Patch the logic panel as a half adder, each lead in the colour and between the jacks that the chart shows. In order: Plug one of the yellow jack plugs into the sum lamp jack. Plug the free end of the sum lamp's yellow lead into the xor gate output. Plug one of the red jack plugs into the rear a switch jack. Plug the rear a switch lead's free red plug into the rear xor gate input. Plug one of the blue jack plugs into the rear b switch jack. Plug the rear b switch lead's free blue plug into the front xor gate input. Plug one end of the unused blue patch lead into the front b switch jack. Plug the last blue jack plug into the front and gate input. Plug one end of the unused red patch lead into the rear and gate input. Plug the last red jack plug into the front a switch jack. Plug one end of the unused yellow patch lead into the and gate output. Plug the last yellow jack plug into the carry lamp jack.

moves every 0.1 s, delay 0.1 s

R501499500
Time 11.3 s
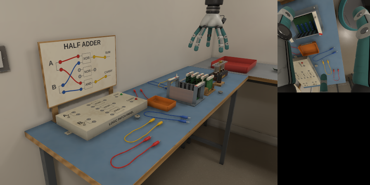C520 R587533504500600500471500404158t500410647i585472647m553573647r447573647l415472647e636420430

B502503498
B506510493
B513519485
B520529478
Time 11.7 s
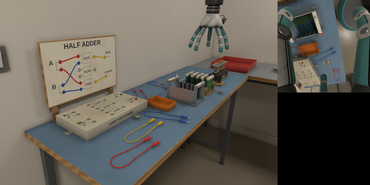C520 R587533503500600500469500405158t500410647i585472647m553573647r447573647l415472647e633420428

R497500497 B526537471
B530544466
B534549461
B537553459
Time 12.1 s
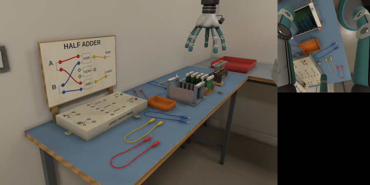C520 R579533497500600500460500408158t500410647i585472647m553573647r447573647l415472647e618420418

B539555457
B539555457
B538553457
B535550460
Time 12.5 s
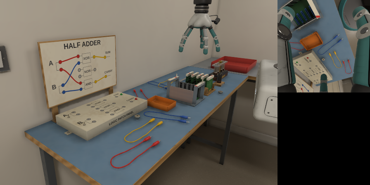C520 R568533490500600500448500414158t500410647i585472647m553573647r447573647l415472647e598420407

B531545464
B527539470
B521531476
B515523482
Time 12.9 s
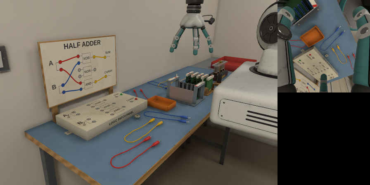C520 R559533486500600500441500419158t500410647i585472647m553573647r447573647l415472647e582420401

B509513489
hold
hold
hold
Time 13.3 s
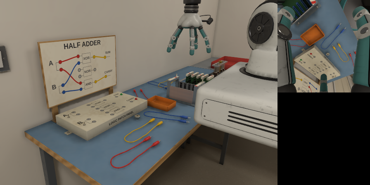C520 R559533486500600500439500421158t500410647i585472647m553573647r447573647l415472647e579420400

hold
R499499499
hold
hold
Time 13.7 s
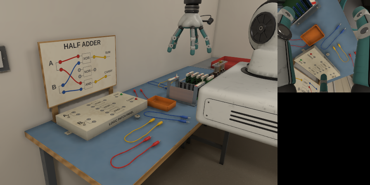C520 R559533486500600500439500421158t500410647i585472647m553573647r447573647l415472647e579420400

hold
R495499498500500501500
R487498497500501503500
R476497496499502506500
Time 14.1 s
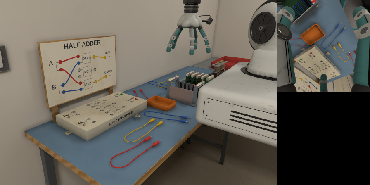C520 R556533485498600500439499421158t500410647i585472647m553573647r447573647l415472647e578420399

R466495494499502508500
R455495492498502511500
R449494492498503512500
R453494492498503512500
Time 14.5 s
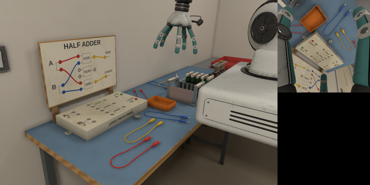C520 R537531482484599497437488423158t500410647i585472647m553573647r447573647l415472647e576420399

R460495493499502510500
R472496495499501508500
R483497497499501505500
R493498498
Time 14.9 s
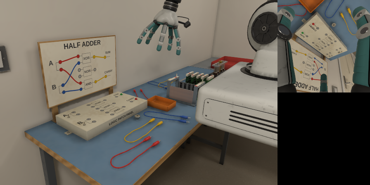C520 R524530480474596496437480425158t500410647i585472647m553573647r447573647l415472647e574420400

R499499499500500501500
hold
hold
hold
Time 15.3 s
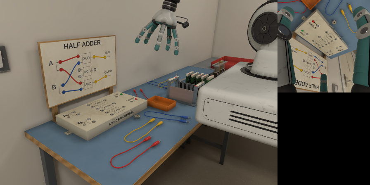C520 R523529480473596496437479425158t500410647i585472647m553573647r447573647l415472647e574420400

hold
R501499499
R502499499
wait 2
R501499499
hold
R501501497t500503500i497501500m498497500r502497500l503501500
R501504493500500499500t500507500i493502500m496494500r504494500l507502500
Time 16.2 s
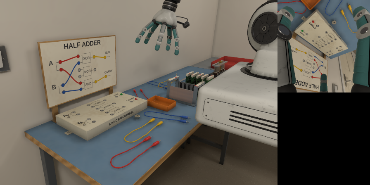C520 R524529480473596496437479425158t500410647i585472647m553573647r447573647l415472647e574420399

R501509486499499498500t500510500i491503500m494492500r506492500l509503500
R501515477499499497500t500511500i490503500m494492500r506492500l510503500
R501522469499499496500t500509500i490503500m494492500r506492500l510503500
R501528461498498495500t500506500i490503500m494491500r506491500l510503500
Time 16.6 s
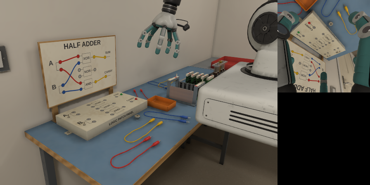C520 R524535473476597495437481425140t500422647i574476647m546563647r454563647l426476647e574419397

R502532456498498494500t500505500i490504500m494491500r506491500l510504500
R502534454498498494500t500505500i490504500m494491500r506491500l510504500
R502535456498498494500t500506500i490504500m493491500r507491500l510504500
R502535462498498495500t500507500i489503500m493491500r507491500l511503500
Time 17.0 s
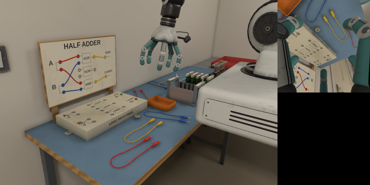C520 R524549454485599492438484423119t500429647i563480647m539553647r461553647l437480647e572419394

R502532471498499496500t500508500i489503500m493491500r507491500l511503500
R501527480498499497500t500509500i489503500m493491500r507491500l511503500
R501520487t500509500i489504500m493491500r507491500l511504500
R501514494t500509500i489504500m493490500r507490500l511504500
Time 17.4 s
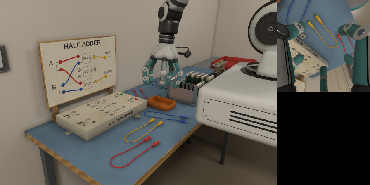C520 R525562443491599489438486423095t500439647i550484647m531543647r469543647l450484647e567421398

R502508498t500509500i489504500m493490500r507490500l511504500
Rt500509500i488504500m493490500r507490500l512504500
Rt500510500i494502500m497495500r503495500l506502500
Rt500511500i494502500m497496500r503496500l506502500
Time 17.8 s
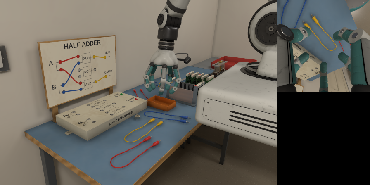C520 R525565442491599489438486423069t500450647i537488647m523531647r477531647l463488647e566422399

R501499500t500512500
Rt500502499i497501499m498497499r502498499l503501499
R501501500t500512496i482506493m488484493r512484493l518506493
R501506500t500503500i500500499m500499500r501499500l500500499e500507500
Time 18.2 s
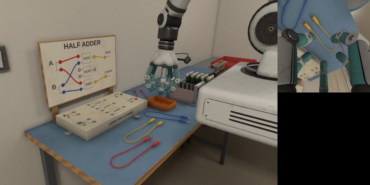C520 R525565442491599489438486423057t500460647i533489647m521528647r479529647l467489647e566422399

R501513500t500507498i492502497m495493497r505493497l508502497e500515499
R501521500t500499502i508497503m505508503r495507503l492497503e499521500
R501525500i506498502l494498502e497523503
R501525499m504506502e498523503
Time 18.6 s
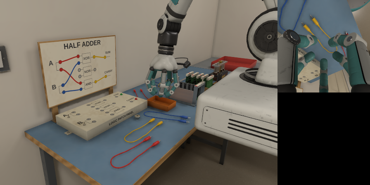C520 R525572442491599489438486423046t500466646i528491645m517524645r483524645l472491645e566430400

R501521500e499521500
R501520500e500521500
R501519500r499501500e500520499
R501517500e501520498
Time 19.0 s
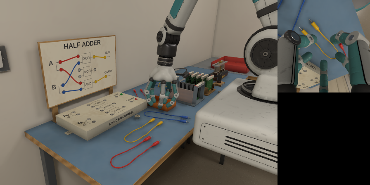C520 R525582442491599489438486423053t500465647i533489646m520528647r480528647l467489646e565439400

R501512500e503518495
hold
hold
hold
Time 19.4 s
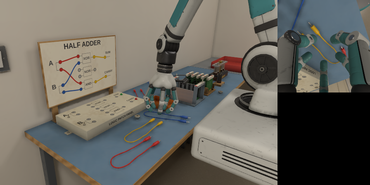C520 R525586442491599489438486423054t500465647i533489646m520528647r479528647l467489646e566443399

hold
hold
R501500499t500488500i490503501m497495500r504495500l510503501
hold
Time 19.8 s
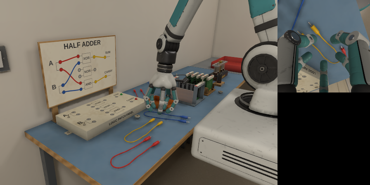C520 R525587442491599489438486423054t500463647i532490647m520528647r480528647l468490647e566443399

Ri489504500m497495500l511504500
hold
Rm499499500
hold
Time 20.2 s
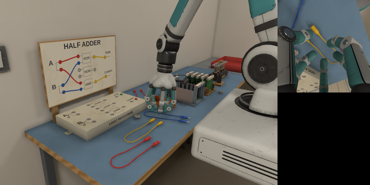C520 R525587442491599489438486423054t500453647i521493647m517523647r483524647l479493647e566443399

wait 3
R501504501
R501510501
R500519502500501500500
R500525503
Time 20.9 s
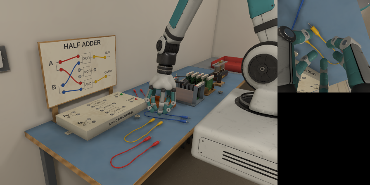C520 R525590442491599489438486423054t500453647i521493647m517523647r483524647l479493647e564445403

R500526503500501499500
R500523503
R500518501500501500500
R501512499
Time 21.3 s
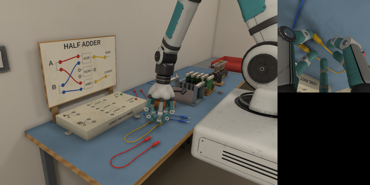C520 R524600443492599489437486424054t500453647i521493647m517523647r483524647l479493647e558450411

R501506499
R500503499
Rt500501499
hold
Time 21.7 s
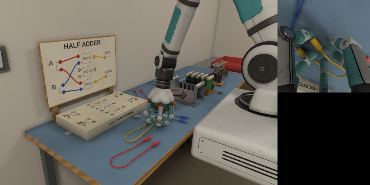C520 R524603443492599489436486424053t500453647i521493647m517523647r483524647l479493647e557451412

hold
Rt500501500
Rt500501501
R501500499499500501500t500502502
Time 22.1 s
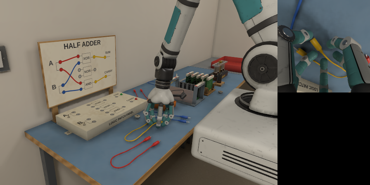C520 R524603443492599489436486424053t500453646i521493647m517523647r483524647l479493647e557451412

R501500500498500502500
R501500500497500503500
hold
Rt500499500
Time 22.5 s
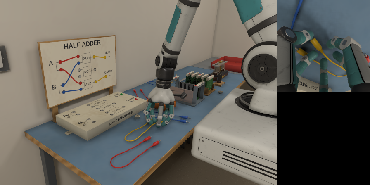C520 R525602444490599487436484425052t500455647i521493647m517523647r483524647l479493647e558451412

Rt500498499
Rt500496499
Rt500496499i491503500l509503500
hold
Ri491503500l509503500
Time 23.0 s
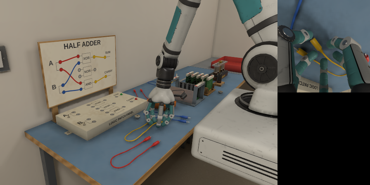C520 R524603443489599487437483425054t500453646i518494647m517523647r483524647l482494647e558451412

Rt500499501i490503498l510503498
Rt500501502
Rt500502503l506502498
Rt500503503i494501498l509502497
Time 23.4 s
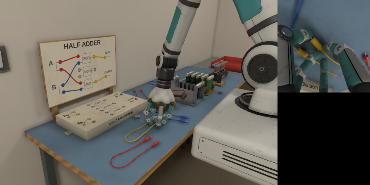C520 R525603443489599487437483425054t500453646i509497647m517523647r483524647l490497647e558451412

Rt500503503i491502497l512503495
Rt500503501i488502495l515503493
Rt500501499i485502492l517503490
Rt500499497i483501490l518502489
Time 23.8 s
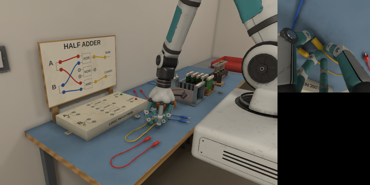C520 R525602444490599488436484425052t500455649i509499648m517523647r483524647l492499648e558451412

R499502498t500497495i484500490l517500490
hold
Rt500498501i495499496l503499496
R501498500t500500504l502499497
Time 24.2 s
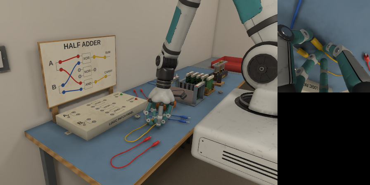C520 R524603443489599487437483424054t500453644i509498648m517523647r483524647l492498648e558451412

R502492500t500502506i493499495l502498497
R502485500t500503505i490500493l507500495
R502478501t500503502i489502492l511501493
R502475501t500500499i488503493l515503492
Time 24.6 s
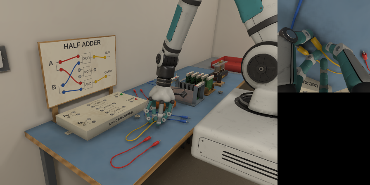C520 R525599444489598487437483425053t500454650i507497645m517523647r483524647l490497646e561448409

R502479501
R502486501
R501493500
Rt500499498i497500500l506500498
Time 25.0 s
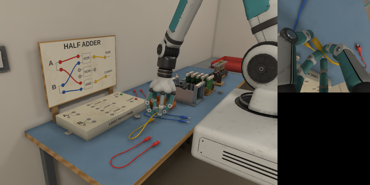C520 R525591444489598487437483425053t500454649i508498646m517523647r483524647l491498646e564445404

Ri495500499l509500497
Ri493500498l512501495
Ri490501496l515502493
Ri487501493l517502490
